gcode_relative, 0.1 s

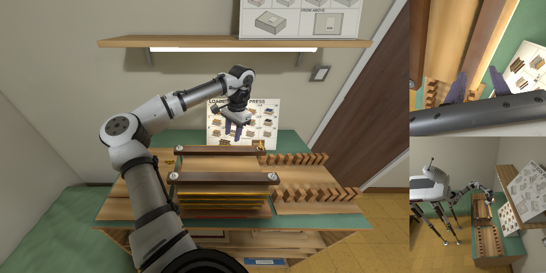R 712 -112 253, 0 0 -100, 83 56 0, 44. Base. Head 0 39. Camera 256 0 614, 78 0 -63, 0 -100 0

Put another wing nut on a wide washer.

G91 G1 X2.6 Y27.7 Z-0.8 A-0.2 B0.1 C-1.8 S43.6
